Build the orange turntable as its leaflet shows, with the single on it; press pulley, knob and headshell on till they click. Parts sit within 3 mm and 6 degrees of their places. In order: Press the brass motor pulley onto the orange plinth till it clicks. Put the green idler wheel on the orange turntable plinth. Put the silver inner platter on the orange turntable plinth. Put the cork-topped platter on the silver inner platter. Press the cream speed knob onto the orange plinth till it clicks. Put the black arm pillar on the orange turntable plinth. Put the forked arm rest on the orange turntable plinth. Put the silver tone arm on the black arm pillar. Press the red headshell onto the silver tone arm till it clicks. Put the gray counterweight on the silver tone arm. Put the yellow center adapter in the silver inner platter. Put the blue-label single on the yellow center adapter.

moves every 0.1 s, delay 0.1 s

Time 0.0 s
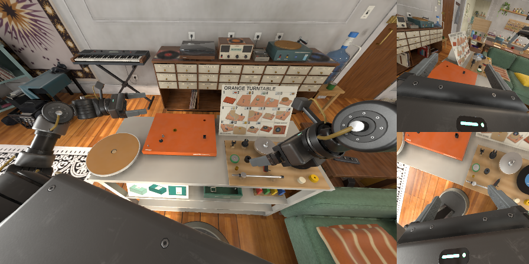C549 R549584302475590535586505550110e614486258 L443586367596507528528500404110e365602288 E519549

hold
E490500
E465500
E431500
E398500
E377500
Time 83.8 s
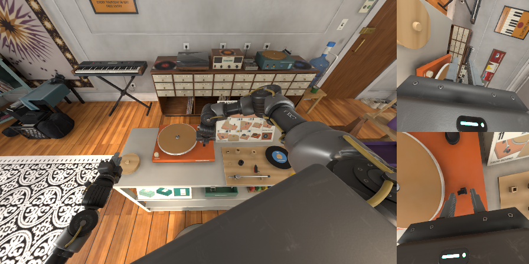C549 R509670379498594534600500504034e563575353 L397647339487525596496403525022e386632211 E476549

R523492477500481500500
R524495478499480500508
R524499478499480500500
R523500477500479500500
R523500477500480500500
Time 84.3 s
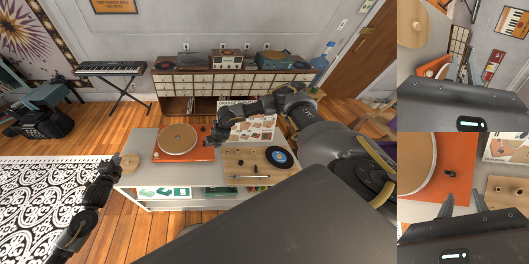C549 R520667368488594531593500536042e581571351 L397647339487525596496403525022e386632211 E476549

R523500477500480500500e536495487
R523501479499480500500
R523502480499479500500
R523502483500480500500
R523503485500480500500
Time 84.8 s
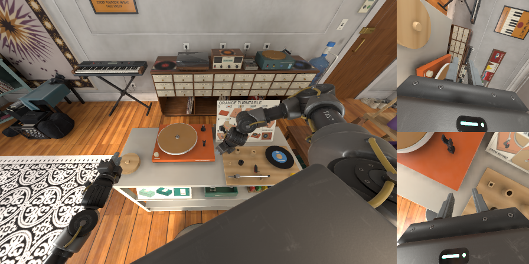C549 R531667357478594525575500566042e599569345 L397646339487525596496403525022e386632211 E476549

R524503486500480500500
R524503485499479500500
R525503484500480500500
R526503483500480500500
R526504480500480500500
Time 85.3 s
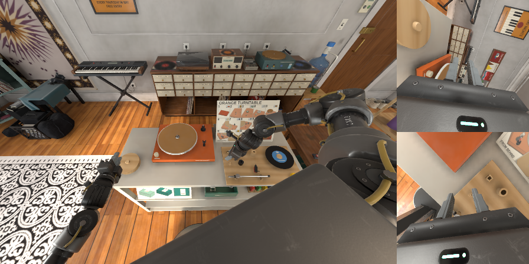C549 R545668349471594516546499589042e617567333 L397646339487525596496403525022e386632211 E476549

R526505476499479500500
R526507473499479500500
R525507470500480500500
R523508466500480500500
R519510465500481500500e513498486
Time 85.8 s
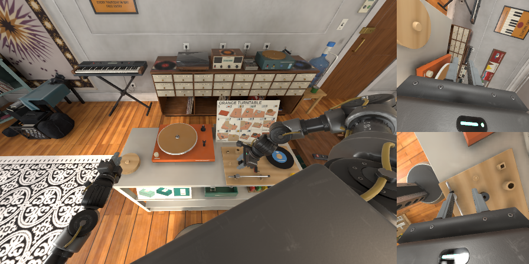C549 R556671337468594506516500599042e625566325 L397646339487525596496403525022e386632211 E476549

R512514473500486500500e502502496
R504516485500492500500e497506502
R500512494e495506504
Re498502502
hold
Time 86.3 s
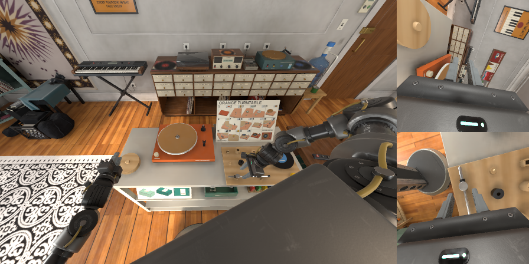C549 R560677328467595500499500600042e627567322 L397646339487525596496403525022e386632211 E476549

hold
hold
R499500500
R498505501
R495513501
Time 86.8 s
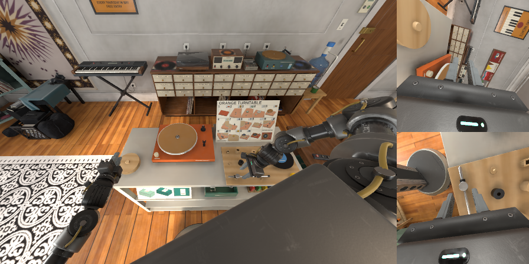C549 R560677328467594500499500600042e627567323 L397646339487525596496403525022e386632211 E476549

R493521501
R491527501
R491526501
R493520500
R496512500
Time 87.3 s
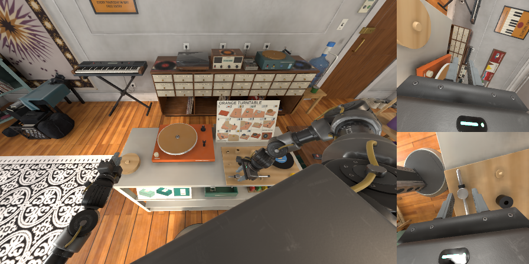C549 R556688328467594500499500600042e621574327 L397646339487525596496403525022e386632211 E476549

R498505500
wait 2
R500500500500500500460
R500500500500500500460
R500500500500500500460
hold
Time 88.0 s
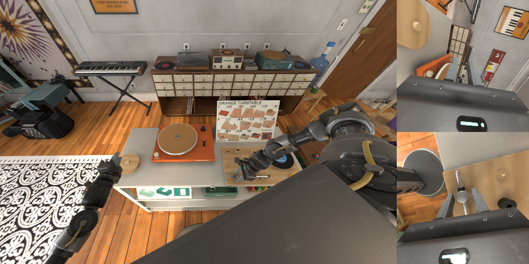C549 R555690328467594500499500600041e619576329 L397646339487525596496403525022e386632211 E476549

R500500499500500500473
hold
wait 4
R500487501
R499474504500501500500
R492468515500507500500
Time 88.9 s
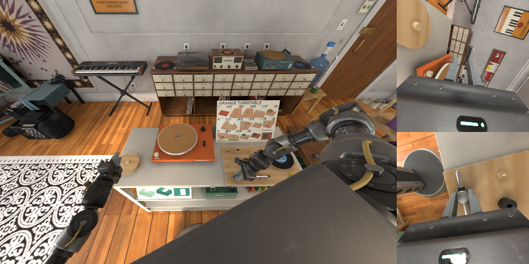C549 R555689328467594500499500600025e619575328 L397646339487525596496403525022e386632211 E476549

R484472527500514500500
R478478538500519500500
R476483542500520500500
R477486543500521499500e478496520
R477487543500521500500e475496521
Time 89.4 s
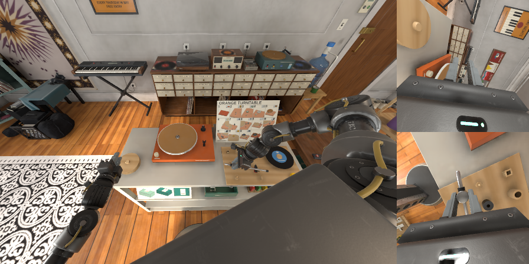C549 R548677342468594507522500598025e618570331 L397646339487525596496403525022e386632211 E476549

R478488542500521500500
R477489541500521500500
R477489542500521500500
R477490542500521499500
R478490542501521499500
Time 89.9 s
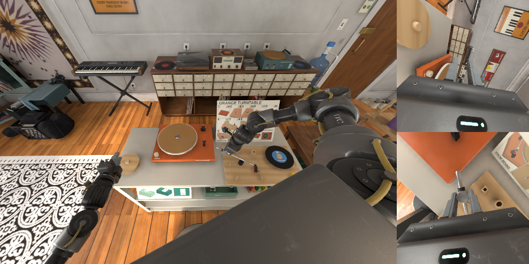C549 R537671363472594518555500584025e606569341 L397646339487525596496403525022e386632211 E476549

R478491541501521500500
R478491541501521500500
R478491542500521500500e461497517
R478491542500521500500
R478492542500521500500
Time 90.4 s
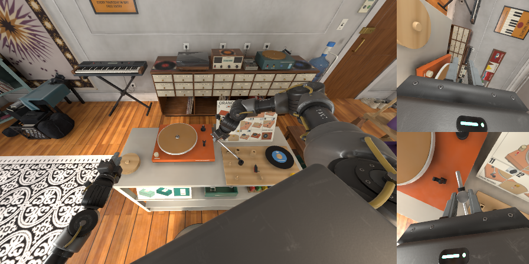C549 R526666383481594526581500559025e590568349 L397646339487525596496403525022e386632211 E476549

R478493540501521499500
R479494540501521499500
R478495541501521499500
R479496541500521500500
R479499539500520500500
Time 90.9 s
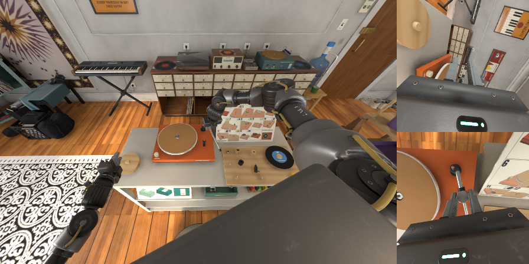C549 R515663404492595532596500527025e568569354 L397646339487525596496403525022e386632211 E476549

R481502535500519500500
R487510523501513499500
R494515511
R500514503
R501507501
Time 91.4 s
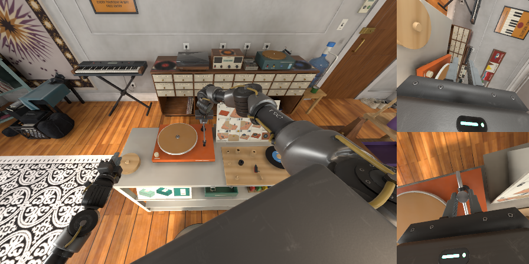C549 R508666417500595532600499501025e545574353 L397647339487525596496403525022e386632211 E476549

hold
R500501499500500500500
hold
hold
hold
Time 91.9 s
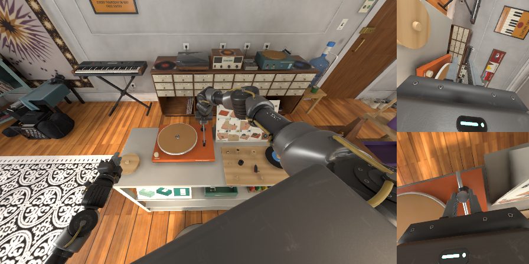C549 R508668418500594533600499501025e543576353 L397646339487525596496403525022e386632211 E476549

R501500500
hold
R500502500
R500504500500499500500
R500506500
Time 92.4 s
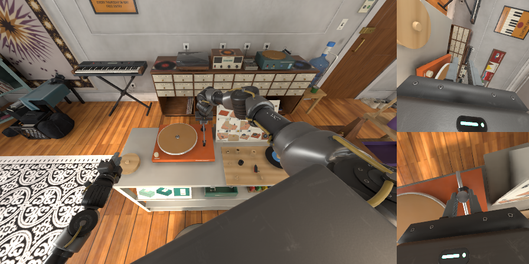C549 R508668418500594533600499501025e543576353 L397646339487525596496403525022e386632211 E476549

R500506500
R500506500
R500506500
R500506500
R500505500
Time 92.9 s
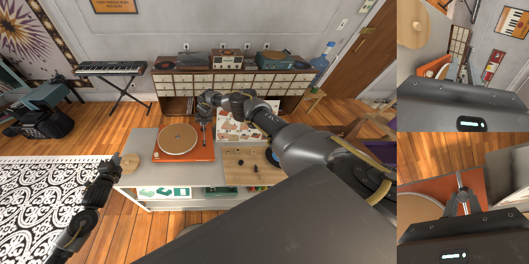C549 R508671418500594533600499502025e542578352 L397646339487525596496403525022e386632211 E476549

R500505500
R500505500
R500504500
hold
hold
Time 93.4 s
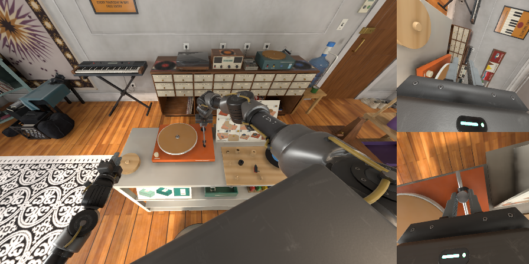C549 R508674418500594533600499502025e540580351 L397646339487525596496403525022e386632211 E476549

R500501500500500500513
hold
hold
hold
hold
hold
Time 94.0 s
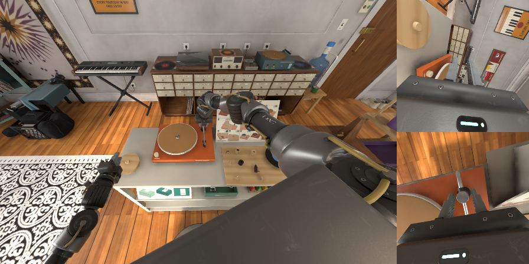C549 R508674418500594533600499502038e540580351 L397646339487525596496403525022e386632211 E476549

hold
hold
R501500500
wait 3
R501487494
R505475486500501500500
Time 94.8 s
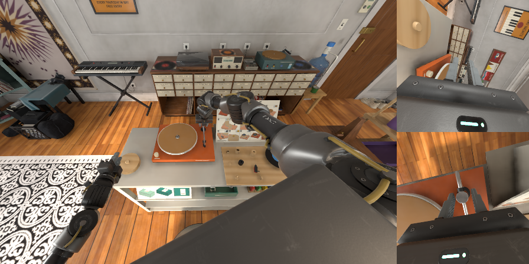C549 R508674418500594533600499502038e540580351 L397646339487525596496403525022e386632211 E476549

R519471475500503500500
R533479464499505501500e562481506
R543486458499506501500
R545491457500507500496
R545497456499507500500
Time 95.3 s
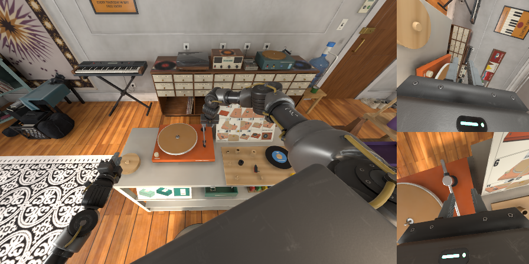C549 R520664403501594533600500495038e570571354 L397646339487525596497403525022e386632211 E476549

R545500456499507500500
R545502456499507500500
R545503455499507500500
R546505455499507500500e543498483
R545506456499507500500e539498482
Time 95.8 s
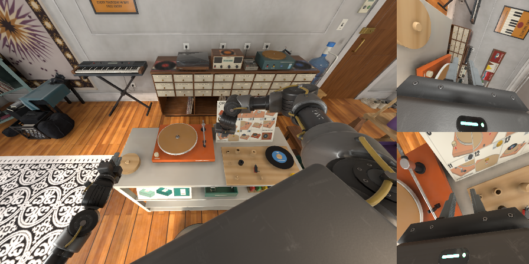C549 R540663384505594532599500485034e590571348 L397647339487525596496403525022e386632211 E476549

R545507456499507499500e539500480
R545507457499507499500e538500478
R547509461500507500500e539499474
R549512463500508500500
R548515464500508500500
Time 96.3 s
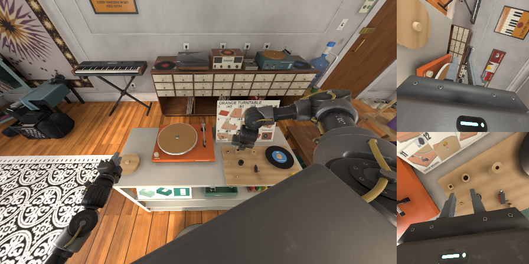C549 R562666363509595531596500473034e610570338 L397646339487525596496403525022e386632211 E476549

R546516461499507500500
R539517458499506500500
R533518456500505500500
R522520468500503500500
R513519484500502500500
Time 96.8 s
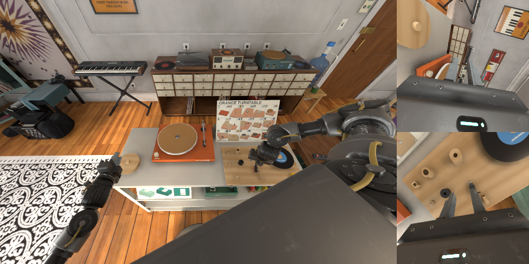C549 R583674343513595530592500462034e626570323 L397646339487525596496403525022e386632211 E476549

R506513496
hold
R500501500
hold
hold
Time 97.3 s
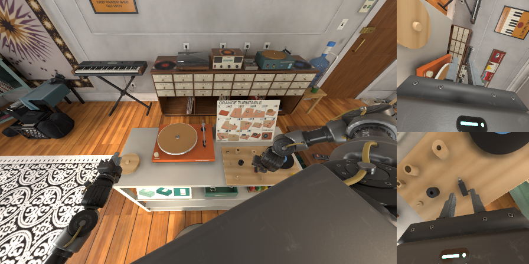C549 R587680339513595529592500460034e628571320 L397646339487525596496403525022e386632211 E476549

hold
hold
R499500501
hold
R499500500
